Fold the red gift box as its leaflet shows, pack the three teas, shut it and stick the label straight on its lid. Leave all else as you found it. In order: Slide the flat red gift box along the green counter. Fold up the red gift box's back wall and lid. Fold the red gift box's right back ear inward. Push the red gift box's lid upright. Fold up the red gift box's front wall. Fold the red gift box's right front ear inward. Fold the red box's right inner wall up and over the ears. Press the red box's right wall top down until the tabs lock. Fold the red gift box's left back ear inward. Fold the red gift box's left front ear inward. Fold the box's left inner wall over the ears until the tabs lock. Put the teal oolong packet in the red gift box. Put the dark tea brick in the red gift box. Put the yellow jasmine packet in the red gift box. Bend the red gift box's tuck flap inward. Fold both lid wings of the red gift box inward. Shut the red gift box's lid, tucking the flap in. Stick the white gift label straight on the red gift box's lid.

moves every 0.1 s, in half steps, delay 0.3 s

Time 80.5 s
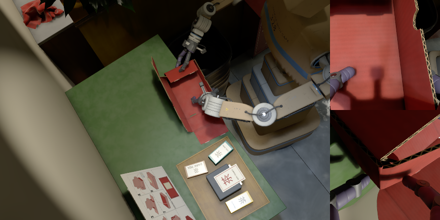C569 R462903451447547429533434432045t500471646i500532647e537887540 L490915420485582556592491538079t500545646i500450645e551845366

Ri500489498
hold
hold
hold
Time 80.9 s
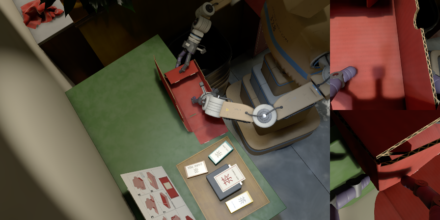C569 R462903450448549430535438430042t500471646i500529647e534886539 L490915419483582555592494538076t500545646i500453647e552846365

Ri500494499 L506500503t500498500i500503500
hold
Ri500495499
L508500501i500502500 B501501498
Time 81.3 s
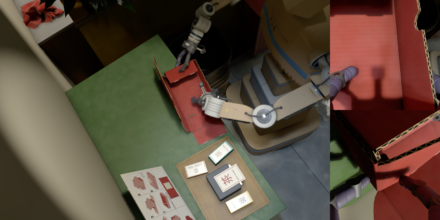C569 R462902450447549430535437430040t500470646i500527646e535886539 L490915419484582555592492538075t500544646i500453647e552846365

R504500499502498500500 L510500502500498498500 B502504494
R505500497502496500500i500496499 L512500500500496498500t500501500i500501500 B503506490
R505502493502494500500 L514500498502494498500 B504508487
R505502493502492500500 L516500498502494500500 B505511484
R507500491502492500500i500497500 L517500496500492500500 B505512482
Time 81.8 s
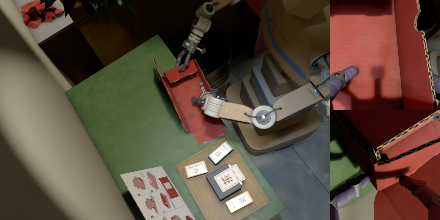C569 R462902450447549431534438430040t500470646i500527646e536886539 L490915419484582555592492538073t500543646i500453646e551846364

R507500489500492500500 L519500496500492498500 B506513480
R507502489500492500500i500498500 L521500496500492498500 B506513480
R507502491502492500500 L518500498502492498500 B506513480
R509500491502492500500i500499500 L518500498500492500500 B506513481
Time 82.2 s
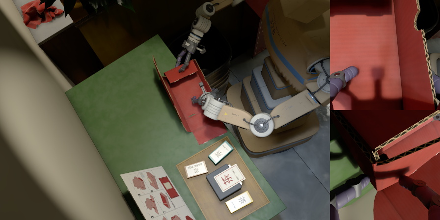C569 R462902450447549431535438430040t500470646i500527646e537885537 L490915419484582556592492538074t500544646i500454646e549849357

R507500490502492500500 L516500497500492500500t500499500 B506512482
R506500492502492500500 L516500497500494498500i500501500 B505510485
R504500494 L512500498502496498500 B504507488
R504500498500496500500i500500501 L510500500 B502505492
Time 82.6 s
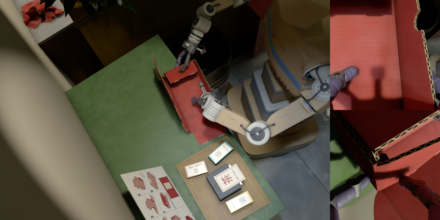C569 R462902450447549431534438430040t500470646i500527646e540884534 L490915419484582555592492538074t500544646i500454646e545852350

L506500500500498500500
Ri500501500
R504500500
hold
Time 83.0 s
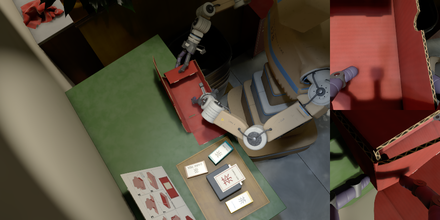C569 R462902450448549430535438430041t500470646i500528647e540883532 L490915419484581556592492538074t500544646i500454646e543853346

hold
R502496500500500500500 L508480502500500500500t500496500i500505500
L516460504t500494500i500509500
R502498500 L520438500t500492500i500511500
L522426494t500491499i500511499
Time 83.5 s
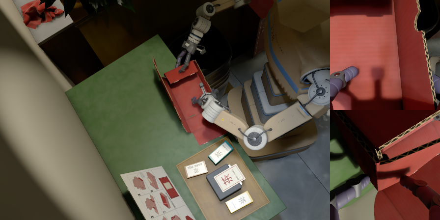C569 R462902450448549430535437430042t500470646i500529646e541883532 L490915419484582556592492539073t500544646i500454646e543853346

L514436486504498500500t500492500i500508500
L506468490t500494499i500510499
L502492496t500481495i500528492
Lt500496501i500504501
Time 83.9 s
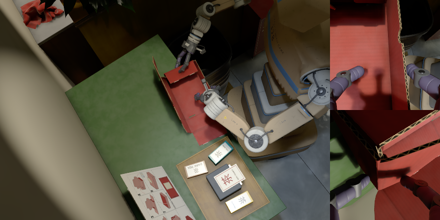C569 R462902450448549430535437430042t500470646i500529646e540883532 L493904419483582555592493539054t500535646i500465646e543850343

R502498500500500500500 Lt500495500i500507499
Lt500486496i500519493
Lt500472487i500538479
Lt500475487i500534479
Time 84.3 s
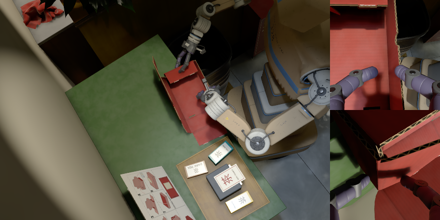C569 R462902450448549430535437430043t500470646i500530646e541883532 L494900417483581557591492540020t500520643i500484643e543848341

Lt500486492i500520488
Lt500513506i500480509
Ri500498500 L502494498t500519506i500474509
L502480484504496502500t500518505
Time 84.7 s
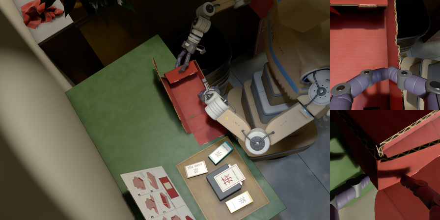C569 R462902450448549430535437431043t500470646i500530647e541883532 L494900418483581557592492539000t500509640i500499637e543848341

L499470466508494502500
R504498498502500502500 L485478442516490502500t500503500
L471490422522484502500
L465502407526480504500t500499500
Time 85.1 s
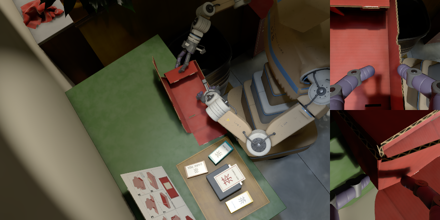C569 R462902450448549430535437431043t500470646i500530647e541883532 L494897415481579558591492541034t500527646i500476646e544848339

L461506403528480504500
Ri500498500 L461506403528480504500i500501500
R502500500 L461506405528478506500
L461506405528478506500
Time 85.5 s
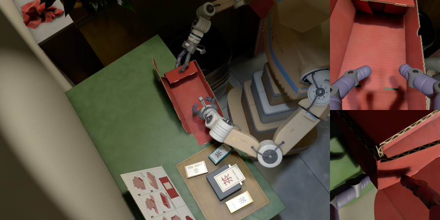C569 R462902450447549430535438430042t500470646i500529647e541883532 L487896398472569567586486550038t500528646i500473646e553850329

L461506409526480504500
L463508421522482504500
L469508444518484504500
L474510482512490502500
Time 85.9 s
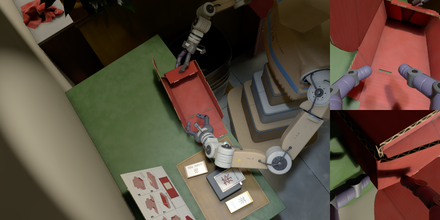C569 R462902450447549430535438430042t500470646i500529647e541883532 L478897378459553575578477558037t500527646i500474646e561853323

L480514520
Ri500498500 L479518546
L479522554
L479520554
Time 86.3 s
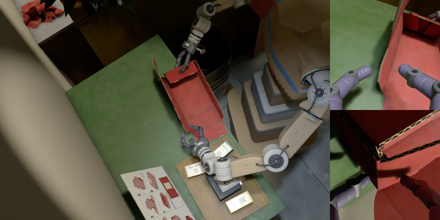C569 R462902450447549430535438430042t500470646i500529647e541883532 L470900369452542577573472562037t500527646i500474646e558853325

Ri500497500 L481518550
L483516546
L485514542
L492506526
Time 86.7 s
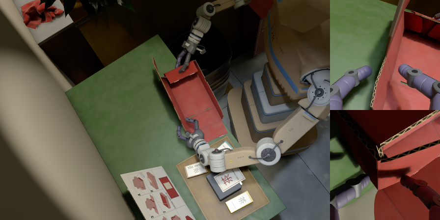C569 R462902450448549430535437430042t500470646i500529647e541883532 L465905380452543576573472562037t500527646i500474646e553855332

L500500510
hold
hold
hold
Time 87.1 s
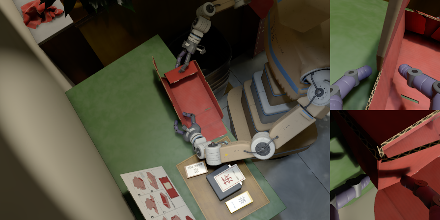C569 R462902450448549430535437430043t500470646i500529647e541883532 L462908386452543576573472562037t500527646i500474646e549856339

hold
L504496502
L506496502
L506496502
hold
Ri500496499
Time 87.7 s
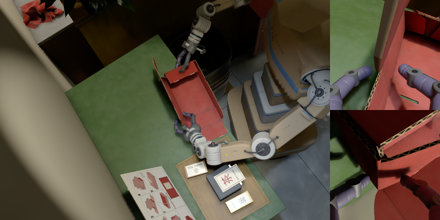C569 R462902450448549430535437430042t500470646i500529647e541883532 L462908387451543576573472562037t500527646i500474646e549857338

hold
Lt500495500i500504500
hold
Lt500495500i500504500
Lt500495500i500504500
Lt500495500i500504500
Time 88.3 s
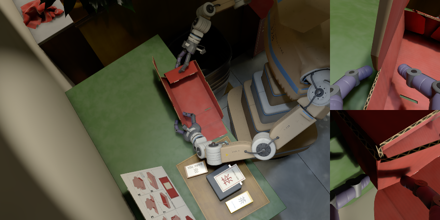C569 R462902450448549430535437430042t500470646i500529647e541883532 L463908387451543576573472562032t500524646i500476646e550857338

Lt500495500i500504500
Lt500495500i500504500
Lt500495500i500504500
Lt500495500i500504500
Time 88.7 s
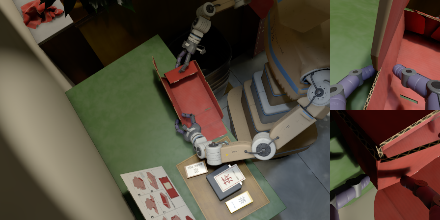C569 R462902450448549430535437430042t500470646i500529647e541883532 L463908387451543576573472562021t500518646i500480646e550857338

Lt500495500i500504500
Lt500495500i500504500
Lt500495500i500504500
Lt500495500i500504500
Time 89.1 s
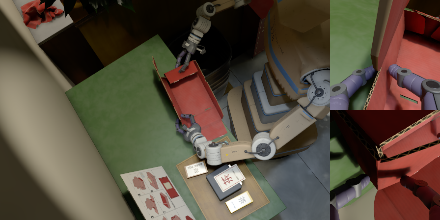C569 R462902450448549430535437430042t500470646i500529647e541883532 L463908387451543576573472562011t500512646i500485646e550857338

Lt500501500i500505500
Lt500501500i500505500
Lt500491496i500510495
Lt500482491i500520489
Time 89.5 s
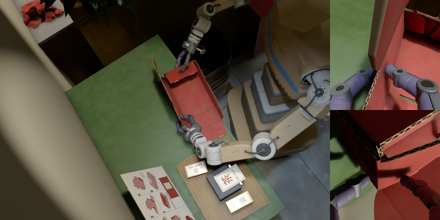C569 R462902450448549430535437430042t500470646i500529647e541883532 L463908387451543576573472562002t500507647i500489647e550857338

Lt500477487i500528482
Lt500479488i500528483
hold
L502496498
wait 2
L504496498
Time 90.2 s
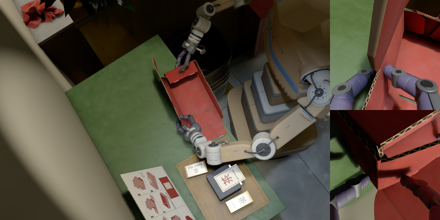C569 R462902450448549430535437430042t500470646i500529647e541883532 L463908387452543576573472562000t500505645i500491646e550857338

L506496500498498504500
L510496502494498514500
L516496504490500524500
L520498506488500530500e544528475
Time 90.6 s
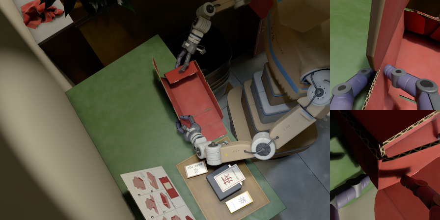C569 R462902450448549430535437430043t500470646i500530647e541884532 L463908386451543576573472562000t500505645i500491646e549857338

Ri500495499 L520500508488500532500e544528479
L520502508485500534500
L520504508486500532500t500481489i500529482
L520506508488500528500
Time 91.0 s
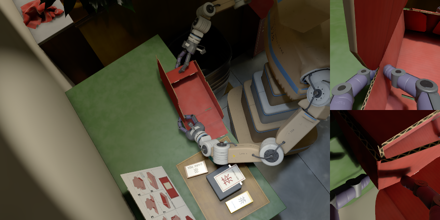C569 R462902450448549430535438430043t500470646i500529647e541883532 L465907387444539573576491564000t500505645i500491646e557862334

L516508506490500522500
Ri500495500
L508508502498500504500
Lt500482490
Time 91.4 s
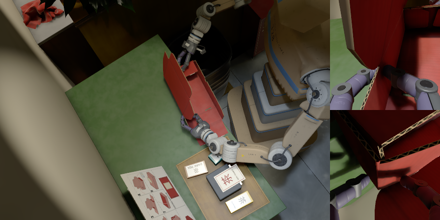C569 R462902450448549430535438430042t500470646i500529646e541884532 L468907389435532569576514564000t500504645i500491646e566868331

L506506502
hold
Ri500496499
R502500500506500500500 Li500531481
R502504498514498500500
R504508494520498502500
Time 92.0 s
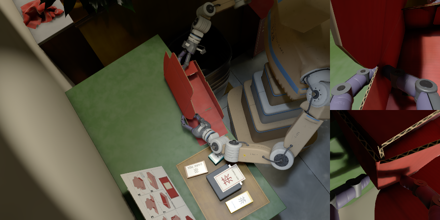C569 R462902450448549430535437430042t500470646i500529647e541884532 L468907389434530569575518564000t500504645i500490646e568869331

R504510494522498504500
R504510492522496502500
R504508492522496502500i500498500
R504510492522496502500
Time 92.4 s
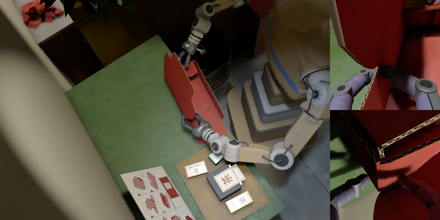C569 R462903449448554434536444426041t500470646i500528646e538882531 L468907389434530569575518564000t500504645i500490646e568869330

R504512494522496502500
R504512496524498502500i500499500 Lt500483491
R504510496522498502500
R504510496522496504500
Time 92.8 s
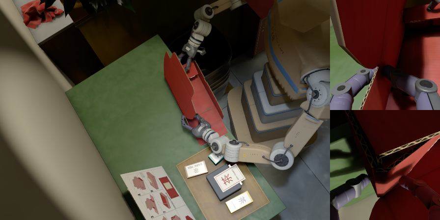C569 R462905448448562441539456419041t500470646i500527646e535881528 L468907389434530569575518564000t500504645i500490646e568869330

R504510496522496502500i500499500
R504510496522498502500
R502510496522498502500i500499500
R502510496520498502500t500501500
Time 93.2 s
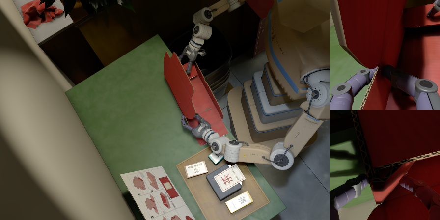C569 R462907447448568449541468415041t500470646i500528646e531879525 L468907389434530569575518564000t500504645i500490646e568869330

R502510498518498502500
R504510500516498504500i500500501
R504510498514500504500t500502500
R502510498512500504500
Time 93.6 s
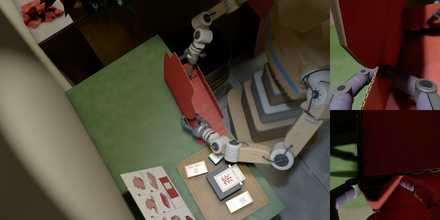C569 R463910447447575460544484412042t500469646i500528646e528877521 L468907389434530569575518564000t500504645i500490646e568869330

R502510498512500504500
R502510500510500504500i500498500
R504508500508500502500
Rt500503500
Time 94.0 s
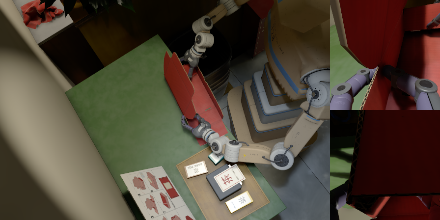C569 R463913447445577468545494411044t500469646i500530647e527876519 L468907389434530569575518564000t500504645i500490646e568869330

R502500500
Rt500503499i500498499
Rt500503499i500497499
Rt500516495i500478493 Lt500483491i500532480
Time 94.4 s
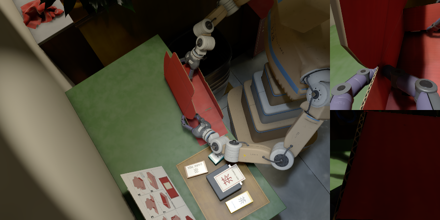C569 R463914447444578472545500411044t500469646i500530647e526876518 L468907389434530569575518564000t500504645i500490646e568869330

R500498502t500528490i500461484
R500498504t500536484i500454475
R500498500i500470483
R500496498t500532484i500475487
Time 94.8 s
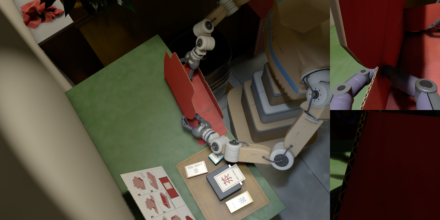C569 R463915447444578473544501410032t500473645i500522645e526876518 L468907389434530569575518564000t500504645i500490646e568869330

R500494498i500480490
R500494500t500528486
R500496500i500477488
R500496500i500476487
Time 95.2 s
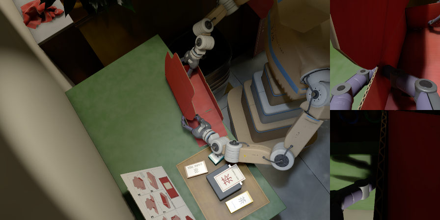C569 R462915448444578473544501410003t500485642i500504639e526875519 L468907388434530569575518564000t500503645i500490646e569869330

R500498502
R498498504
R498498504
R498498506 Lt500484492i500532480
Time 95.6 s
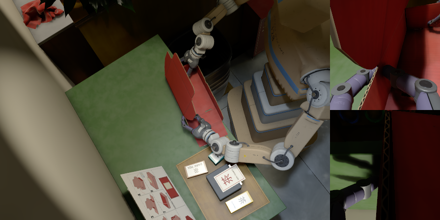C569 R462915449444578473545501410003t500486643i500506640e526875519 L468907388434530569575518564000t500503645i500490646e569869330

R498500506
R498500506
R500500506498500500500
R500500506
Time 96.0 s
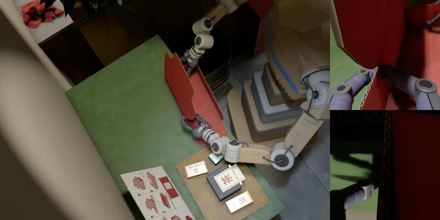C569 R461915449444578472545500411003t500487643i500506641e526875520 L469907388434530569575518564000t500504645i500490646e569869330

R500500506
R500500506498500500500
R500500506
hold
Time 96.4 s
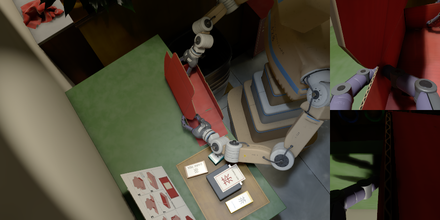C569 R461915450444578471545500411003t500487643i500507641e526875521 L469907388434530569575518564000t500504645i500490646e568869330

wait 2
R500504504504500500500
R500508504506500502500
R502512504508500502500
R502516504506500502500
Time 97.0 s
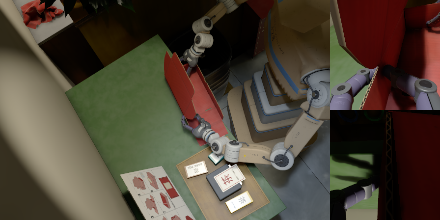C569 R461915450444578471545499411003t500488643i500507641e526875521 L469907389434530569575518564000t500504645i500490646e568869330

R500518504t500525484i500475487
R500520506500500498500t500523487i500471482
R500520506496500496500
R502522506492500494500
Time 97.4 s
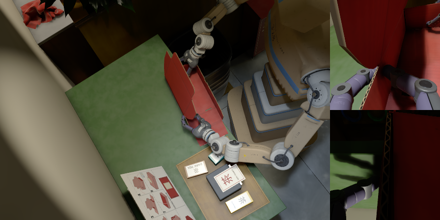C569 R461916450442577474545503411002t500488643i500507640e526875521 L469907389434530569575518564000t500504645i500490646e568869331

R502522506492500494500
R500524506494500494500
R502524506496500494500
R502524506
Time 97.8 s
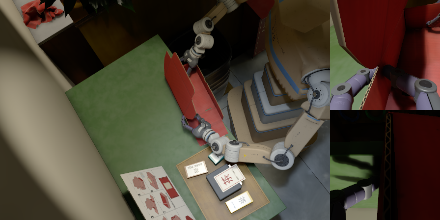C569 R461916450443577471545499411002t500488642i500507640e526875522 L469907389434530569575518564000t500504645i500490646e568869331

hold
hold
R502526504508500500500
R502526504514500502500
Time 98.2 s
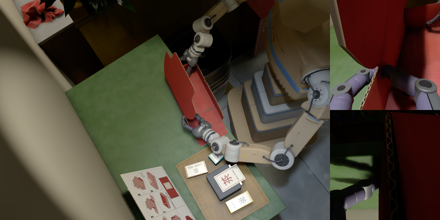C569 R461916450445577468545495411002t500488642i500507640e526875523 L469907389434530569575518564000t500504645i500490646e568869331

R504526504518500504500 Lt500485492i500532479
R504528504518500504500
R502528504514500502500
R502528504510498500500
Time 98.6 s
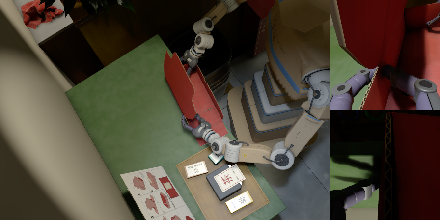C569 R461916450443577471545500411002t500488642i500507640e526875522 L469907389434530569575518564000t500504645i500490646e568869331

hold
R502528506504500498500
hold
hold
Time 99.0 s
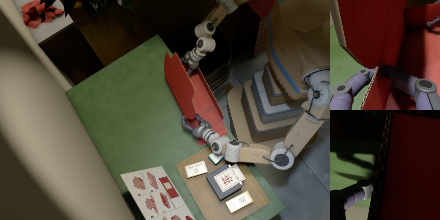C569 R461916449440577478545510411002t500487642i500506639e525874520 L469907389434530569575518564000t500504645i500490646e568869331

R502528506510498500500
R502528504516498502500
R502528504518500504500
R502528504518500504500
